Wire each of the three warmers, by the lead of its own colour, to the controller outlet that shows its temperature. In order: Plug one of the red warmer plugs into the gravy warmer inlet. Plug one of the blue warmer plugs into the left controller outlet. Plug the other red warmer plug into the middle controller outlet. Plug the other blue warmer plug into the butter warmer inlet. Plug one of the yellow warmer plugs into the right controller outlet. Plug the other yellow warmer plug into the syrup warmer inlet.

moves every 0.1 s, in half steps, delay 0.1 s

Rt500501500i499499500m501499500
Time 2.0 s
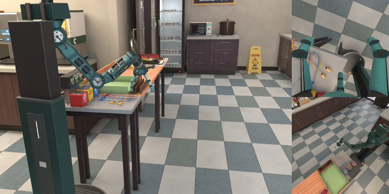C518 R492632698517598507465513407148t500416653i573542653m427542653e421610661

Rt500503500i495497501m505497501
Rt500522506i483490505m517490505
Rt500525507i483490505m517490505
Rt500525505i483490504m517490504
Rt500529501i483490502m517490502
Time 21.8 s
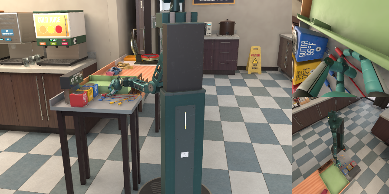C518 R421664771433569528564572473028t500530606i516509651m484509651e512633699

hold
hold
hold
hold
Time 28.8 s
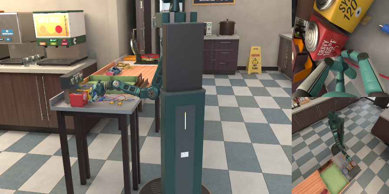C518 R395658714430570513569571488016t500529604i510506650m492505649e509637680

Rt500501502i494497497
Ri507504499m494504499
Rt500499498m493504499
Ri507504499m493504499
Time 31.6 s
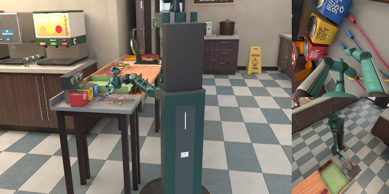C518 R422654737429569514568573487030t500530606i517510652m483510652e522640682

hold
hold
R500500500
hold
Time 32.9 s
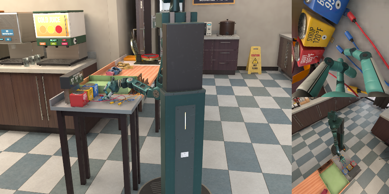C518 R416662738430570514569572486030t500530606i517510652m483510652e519638685

R490520502
R494514499
R498510499i500500501
R498512499m499501502
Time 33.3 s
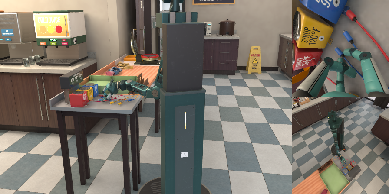C518 R415664738429569514568572487028t500529607i516509652m484509652e518638685

Ri502501503m498501503
Ri503502503m496502503
Ri505503503m494503503
Ri507504503m492505503
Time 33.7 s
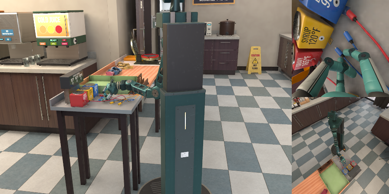C518 R415664738429569514568572487026t500530606i515509653m485509652e518638685

Ri494496501m506497501
Ri485492492m515492492
hold
Ri494497495m506497495
Ri495498497m504498498
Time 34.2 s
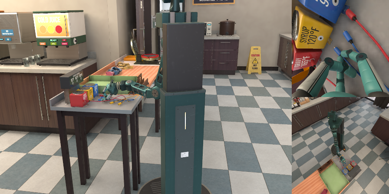C518 R414665738430570514568572486017t500529607i509505650m491505650e518638685

Ri496498498m504499498
Rt500499497i496498498
hold
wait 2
R501486498501500503500
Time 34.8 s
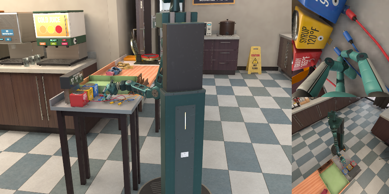C518 R414665738430570514568572487017t500528604i509505650m491505650e517638685

R497466496502502505500
R491438491502504510500t500501501i495497497m505497497
R483422485501506512500t500501502i493496496m507496496
R474408476502504514500t500501503i491495495m509495495
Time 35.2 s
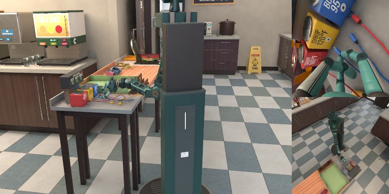C518 R413655737426565517564576486017t500529605i509505650m490506650e518638684

R462402473503502512500t500500501m510494494
R441414474502498505500t500499498i491495495
R418432476499496497500
R400452477496496489500
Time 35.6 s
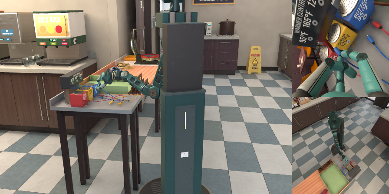C518 R401637732423562517561578487017t500529604i509505650m491505650e509635686

R399462476496498485500
R410468479497500488500
R431472482499500493500
R453482491
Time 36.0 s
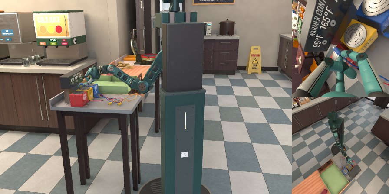C518 R383631727429569515567573486016t500529604i509505650m491505650e492626690

R470490497
R484498501500500500500
R491498500
hold
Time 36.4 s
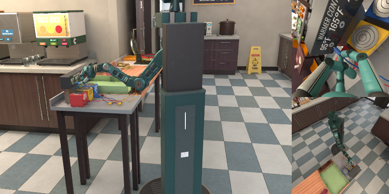C518 R378629727429569515567572486016t500528604i509505650m491505650e488623691

hold
hold
R498500499500500496500
R496498500498498490500
R493496501497498488500
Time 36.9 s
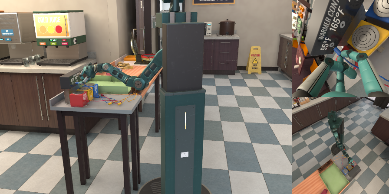C518 R378629727430570515569571486016t500529604i509505650m491505650e487622691

R495496502496498489500
R490500502
R486500502
R486500502
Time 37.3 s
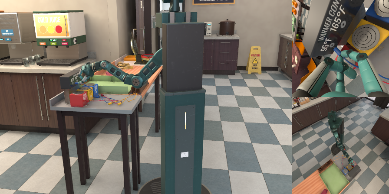C518 R376629727435575513573567485016t500528604i509505650m491505650e484619692

R486498502
R488498503
R490500502
R490500502
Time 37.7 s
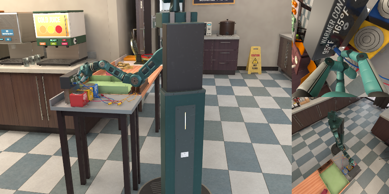C518 R374629728435575513573567485016t500528604i509505650m491505650e482618693

hold
R491500500
hold
hold
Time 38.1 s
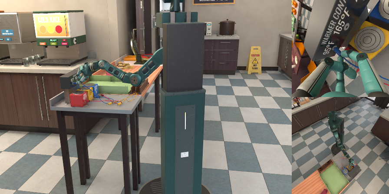C518 R373629728435575512573566485016t500529604i509505650m491505650e482617693

hold
R486500502
R479500503
R473500505
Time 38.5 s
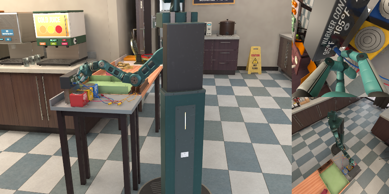C518 R373629728435575512573566485016t500528604i509505650m491505650e481616693

R473500505
R471498506502500501500
R469498505
hold
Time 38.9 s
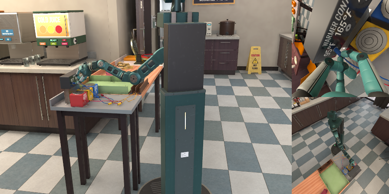C518 R372629728436576512574565485017t500529604i509505650m490505649e479614694

R473500505t500501501
R480500504t500501502
R488500503t500501502
R495500502
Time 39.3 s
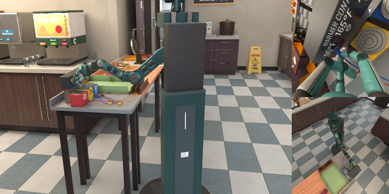C518 R372629728436576513574565486017t500529605i509505650m491505649e480615694

R500498500
R503500499
R505500498t500499498
hold
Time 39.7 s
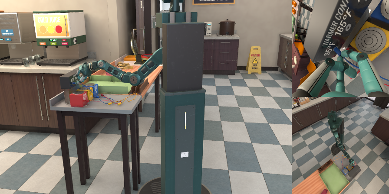C518 R372629728435575513574566486017t500530606i509505650m491505649e481617693

hold
hold
Rt500500501i507504499m493504499
Rt500501502
Ri507504499m493504499
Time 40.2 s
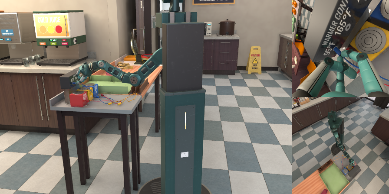C518 R373629728435575513573566486019t500529605i511507649m490506648e481617693

Ri508505501m491505501
Rt500499498i503502502m496503503
Ri501500502m499501503
Rt500499498i498499502
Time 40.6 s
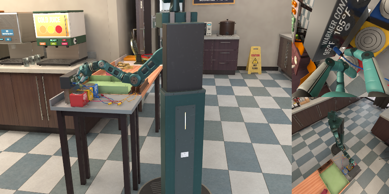C518 R373629728435575513574566486032t500529605i519511651m481511650e481617693

Rm502499501
Rm501499501
Rt500500501
hold
Rt500501502
R500496500499500502500t500501502
R503482499499500506500
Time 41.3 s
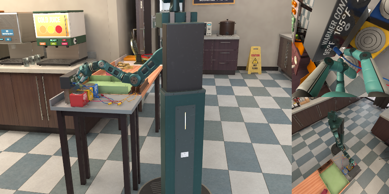C518 R373629728435575513573566486029t500529605i517510652m483510652e481617693

R505464503499500515500t500500501
R513454511500500529500
R522456524498502541500
R537472538497506547500
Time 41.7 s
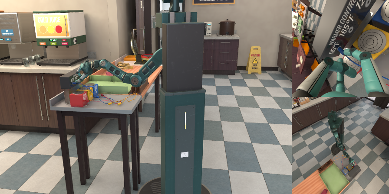C518 R374622729425565513563576486029t500529607i517510652m483510652e486621693

R551488551498514546500
R558510554498522537500
R559524548499528526500
R559538539499530515500
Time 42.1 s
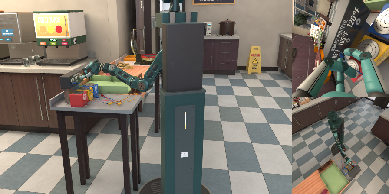C518 R384620739411541521537590479029t500529607i517510652m483510652e498630691

R559542535500532509500
R554542530501532503500
R548538525499530497500
R547540522497530492500
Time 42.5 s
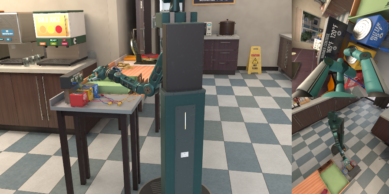C518 R396628746416537540527592472029t500529607i517510652m483510652e506634686

R552548525492534485500
R558560528489538477500
R558570532486538469500
R550576530484534464500
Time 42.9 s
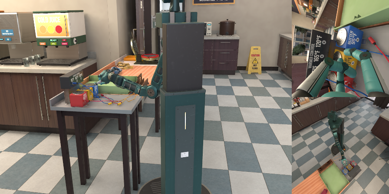C518 R407639752433548556529587460029t500529607i517510652m483510652e509636683

R536572526482528467500
R521560521486520473500
R509546513489512481500
R503530508494506488500
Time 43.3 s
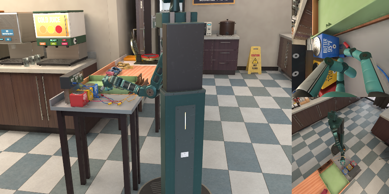C518 R415653757455567560538575445029t500529607i517510652m483510652e506634684

R503516504
R501506503
R499502502498500499500
hold
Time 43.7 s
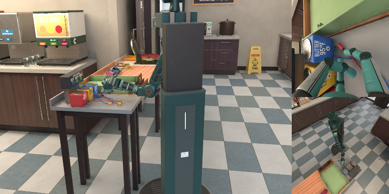C518 R415656758459569559539572443029t500529607i517510652m483510652e505634685

hold
hold
R495508506
R491516514
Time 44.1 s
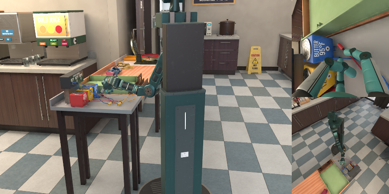C518 R415656758459570559540572443029t500529607i517510652m483510652e504634685

R488524521
R488526521
R487526518502500501500
R489524513
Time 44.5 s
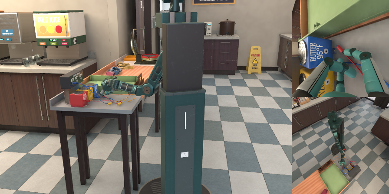C518 R412661762459570559540572443029t500529607i517510652m483510652e501632688

R494520508
R498514504
R499510502m499501501
R500510500i501500501m497502502
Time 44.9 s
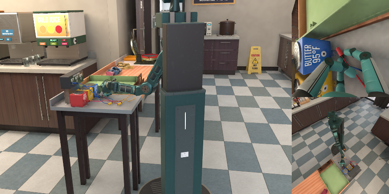C518 R411664764459569560539573443028t500529607i516509652m484509652e500631689

Ri502501502m496502503
Ri503502503m495503503
Ri504502503m493504503
Ri505503503m492505503
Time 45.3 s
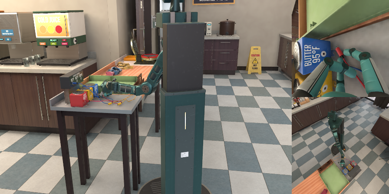C518 R411664764459569560539573443027t500529607i516509652m484509653e500631689

Ri506504503m491505503
Ri507504502m490506502
Ri508505502m489506502
R498512499i509505501
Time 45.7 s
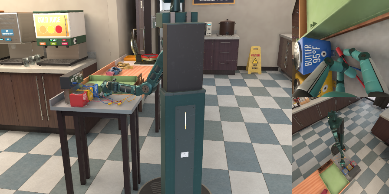C518 R411664764458569560539573444029t500529607i516509653m483510652e500631689

R495512497i510506501m490506502
hold
R495512496i498499501m502499501
Ri495497501m505497501
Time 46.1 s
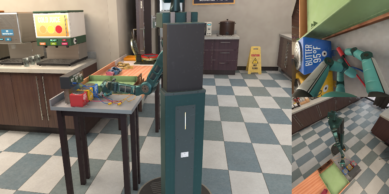C518 R411664764458568560539573444033t500529607i520512652m480511652e499631689

Ri493496501m507496501
Ri494496501m505497501
Ri498499501m501499501
Ri503502501m496502501
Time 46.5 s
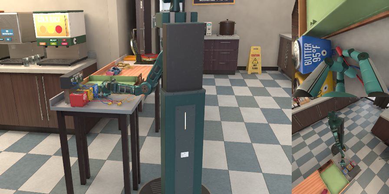C518 R410664763458569560539573443021t500529607i512507653m488507653e499631689

R499500502500500500500i508505501m492505500
Ri507504499m493504499
R500502500t500500499i507504499m493504499
hold
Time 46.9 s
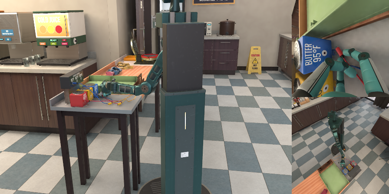C518 R410664763458569560539573443028t500529607i516509652m484509651e499631689

hold
Rt500500499i499499502m501499502
R501506498i495497501m506497501
R503512499499500497500t500500501i493496501m507496501
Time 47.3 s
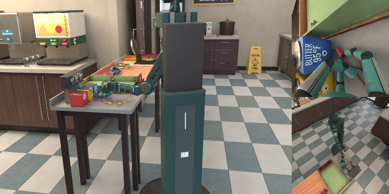C518 R410664763458569560539573444030t500529605i517510652m483510652e499631689

R503514499i494497501m506497501
R503512499i499500502m501500502
Ri506503503m494503503
Ri510506502m490506502
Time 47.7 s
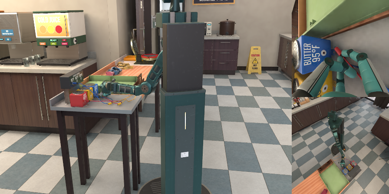C518 R410665763458569560539573444020t500529607i511506652m489506652e499631689

Rt500500499i507504500m493504500
Rt500500498i507504499m493504499
Ri507504499m493504499
R503510499t500499500i510506501m490506501
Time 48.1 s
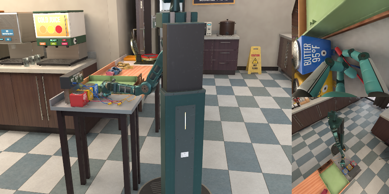C518 R410665763459569560539573444023t500529605i513508650m487508650e499631689

Rt500500501i500500502m500500502
Rt500500502i487492493m513492493
Rm514492492
R502508501499502497500i490494494
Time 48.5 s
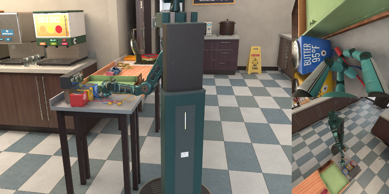C518 R410665763459569559539572443017t500529606i509505647m491505647e499631689

Rm506497496
Rm506497497
Rt500500497
Rm506497497
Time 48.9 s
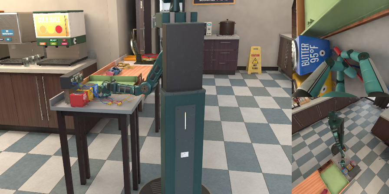C518 R410666763459570559539572443016t500529607i509505647m492505646e499631689

hold
hold
R503492499505494504500
R506478501508486511500
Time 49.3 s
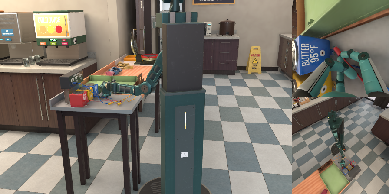C518 R410665763458569559539573444016t500529604i509505647m492505647e500631688

R511464501512478517500
R516454499513470519500
R520450492513464519500
R517446488512460517500
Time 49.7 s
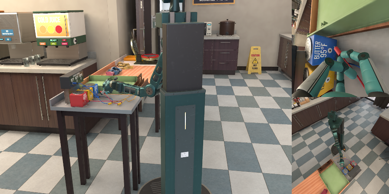C518 R413657762439558555540582458016t500529604i509505647m492505647e510635687

R506440483509460513500
R498436481506458510500
R475434477504454502500
R446434474502446492500
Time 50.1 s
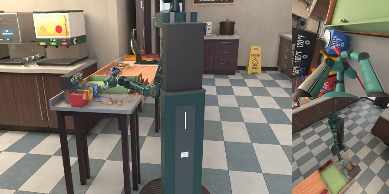C518 R411644758422551537544586475016t500529604i509505647m492505647e514636689

R414440466498448481500
R394452458495458469500
R395462452496476467500
R414466452498490477500
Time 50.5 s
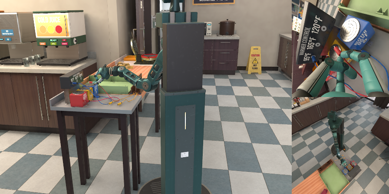C518 R392634750425565513564576489016t500529604i509505647m492505647e497625700

R439472460499498488500
R457480475500502496500
R471490491
R485496499
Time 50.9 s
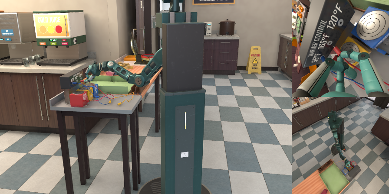C518 R382630744429569512568572488016t500529604i509505647m492505647e489620700

R493500501
R498500499500500500500
hold
hold
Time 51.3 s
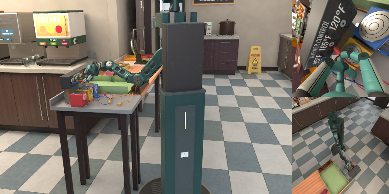C518 R381630744429569512568572488016t500529604i509505647m492505647e488619700

hold
R496498503500498500500
R492496503
R490496502499498497500
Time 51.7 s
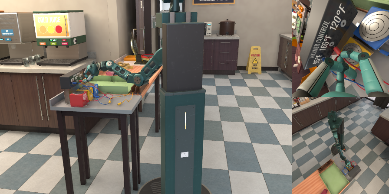C518 R381630744429569512569572489016t500529604i509505647m492505647e487619701

R488498501
R490500502
R490500502
R490498502
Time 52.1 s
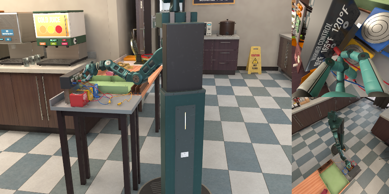C518 R378630745430570511569571489016t500529604i509505647m492505647e485617702

R490498502
R491500500
R491502500
hold
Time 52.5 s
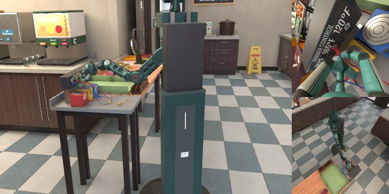C518 R377630745430570511570571489016t500529604i509505647m492505647e484615702

hold
hold
hold
R487500500
R481500502
